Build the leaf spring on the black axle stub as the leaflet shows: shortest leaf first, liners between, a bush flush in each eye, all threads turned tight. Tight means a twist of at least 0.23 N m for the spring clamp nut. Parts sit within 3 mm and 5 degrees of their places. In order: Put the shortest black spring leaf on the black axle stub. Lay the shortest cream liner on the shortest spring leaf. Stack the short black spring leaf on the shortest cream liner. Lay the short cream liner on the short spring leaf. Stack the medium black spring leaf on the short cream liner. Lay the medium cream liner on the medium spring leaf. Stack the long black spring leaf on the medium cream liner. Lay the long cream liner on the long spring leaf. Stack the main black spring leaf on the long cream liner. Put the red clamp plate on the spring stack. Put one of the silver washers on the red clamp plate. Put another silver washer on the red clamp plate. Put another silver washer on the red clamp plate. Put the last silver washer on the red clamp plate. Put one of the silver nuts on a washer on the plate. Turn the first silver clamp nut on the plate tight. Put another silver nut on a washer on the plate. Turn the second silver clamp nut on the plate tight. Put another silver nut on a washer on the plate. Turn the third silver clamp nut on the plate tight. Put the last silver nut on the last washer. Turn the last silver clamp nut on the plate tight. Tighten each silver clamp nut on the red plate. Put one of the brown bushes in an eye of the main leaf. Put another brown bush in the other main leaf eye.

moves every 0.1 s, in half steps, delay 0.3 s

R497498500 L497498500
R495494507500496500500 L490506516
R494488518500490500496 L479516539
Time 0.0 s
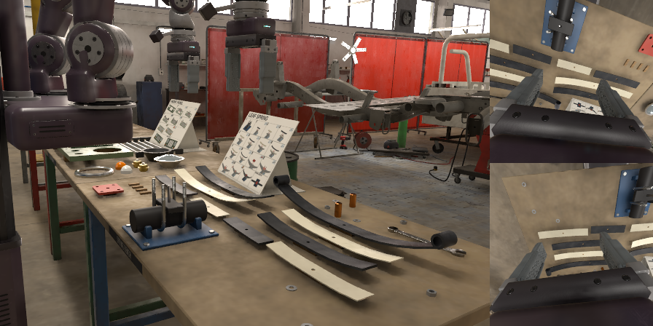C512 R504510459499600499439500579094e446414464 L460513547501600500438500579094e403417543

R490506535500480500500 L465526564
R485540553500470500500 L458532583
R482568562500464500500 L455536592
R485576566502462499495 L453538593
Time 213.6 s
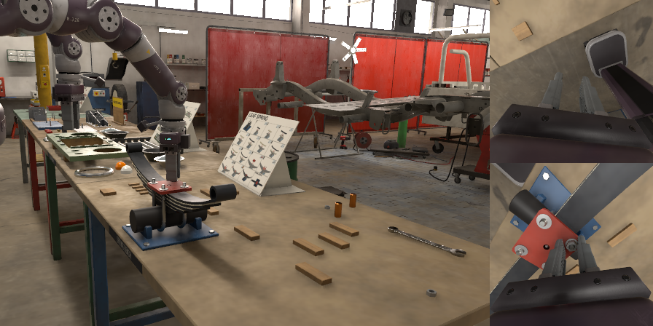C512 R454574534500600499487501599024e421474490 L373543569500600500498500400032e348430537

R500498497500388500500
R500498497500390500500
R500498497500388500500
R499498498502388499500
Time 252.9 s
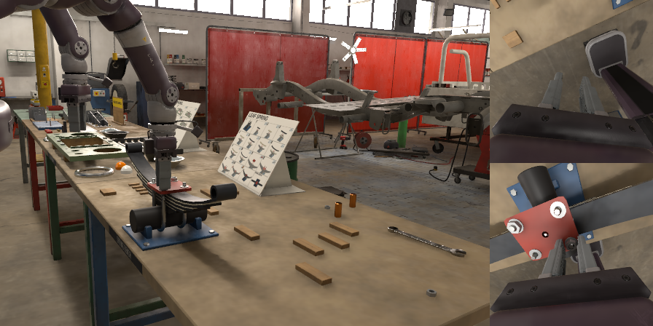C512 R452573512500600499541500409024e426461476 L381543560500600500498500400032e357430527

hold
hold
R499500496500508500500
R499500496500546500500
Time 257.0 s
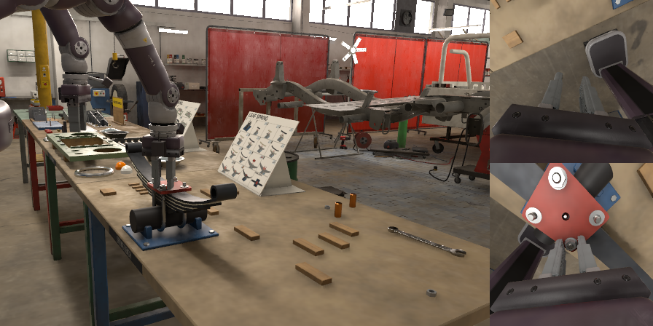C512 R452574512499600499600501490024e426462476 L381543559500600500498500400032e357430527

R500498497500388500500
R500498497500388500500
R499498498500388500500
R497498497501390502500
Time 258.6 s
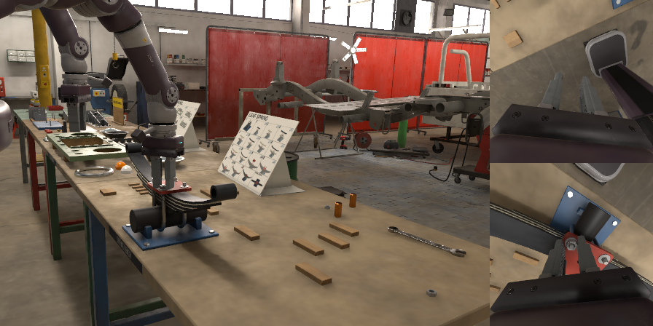C512 R452574512499600499402500522024e426462476 L381543560500600500498500400032e357430527

R500498497500388500500
R500500497500390500500
R500500497500388500500
R499498496502388499500
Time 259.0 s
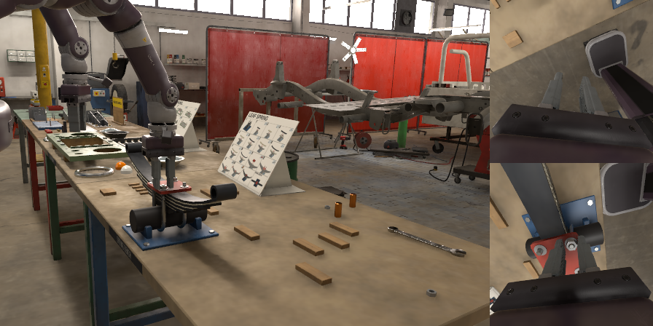C512 R452574512500600499423499437024e426462476 L381543560500600500498500400032e357430527

R497498497502388499500
R499498498500388500500
R499498498500414500500
R500498497501454502500
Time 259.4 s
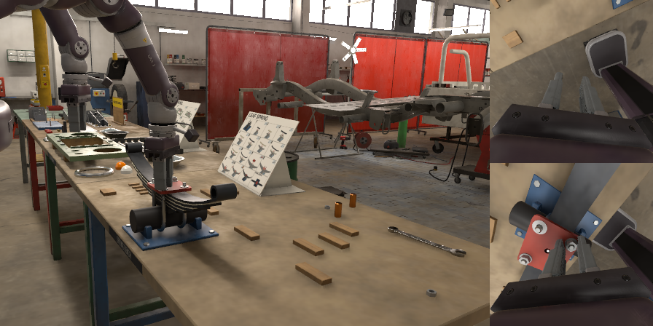C512 R452574512500600499482499402024e426462476 L381543560500600500498500400032e357430527

hold
hold
R499498498500500500476
hold
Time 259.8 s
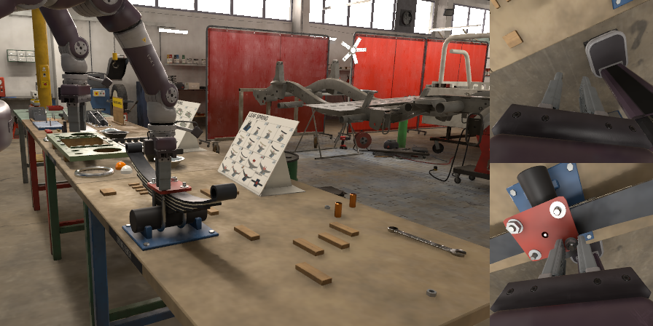C512 R452574512500600499540499409024e426462476 L381543560500600500498500400032e357430527

hold
hold
R500498497500524500500
R500498497500566500500
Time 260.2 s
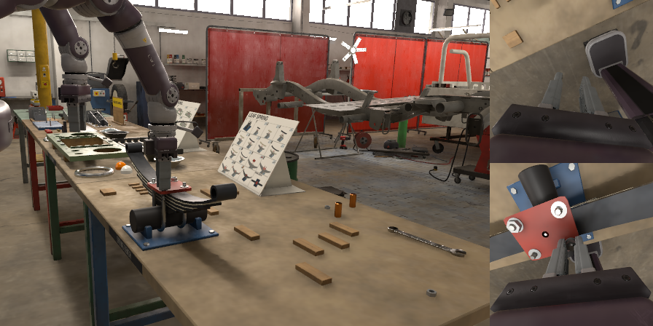C512 R452574512499600499541500409016e426462476 L381543560500600500498500400032e357430527

R500498497499598498500
R500498497499610498500
R500498497500610500500
R500498497500610500500
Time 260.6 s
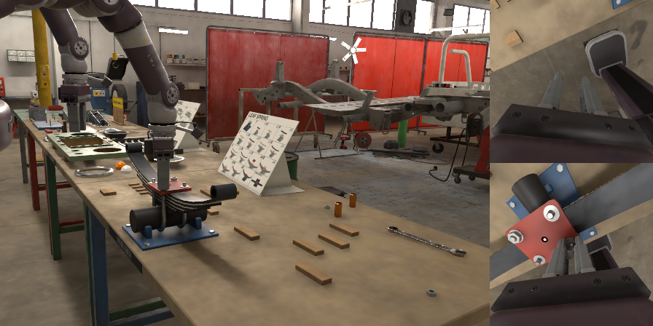C512 R452574512499600499512499401016e426462476 L381543560500600500498500400032e357430527

R500498497500610500500
R500498497500612500500
R500498497500612500500
R500498497500610500500
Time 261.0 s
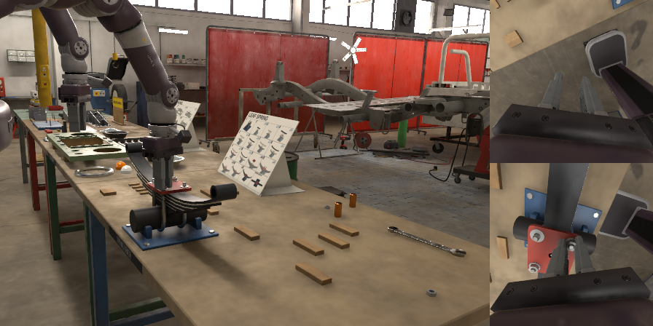C512 R452574512500600499438499422016e426462476 L381543560500600500498500400032e357430527

R500498497500610500500
R500498497498610501500
R500498497498612501500
R500498497500612500500
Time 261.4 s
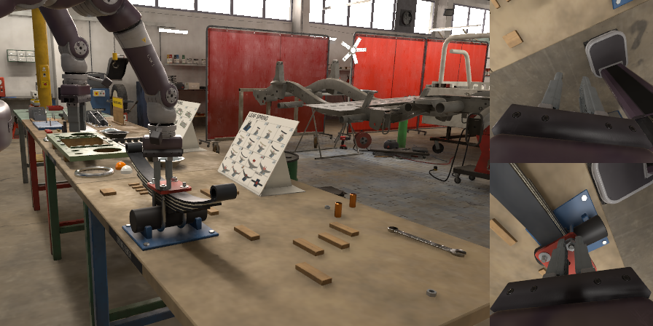C512 R452574512500600500400500499016e426462476 L381543560500600500498500400032e357430527

R500498497500610500500
R500498497500610500500
R500498497500612500500
R500498497499612498500
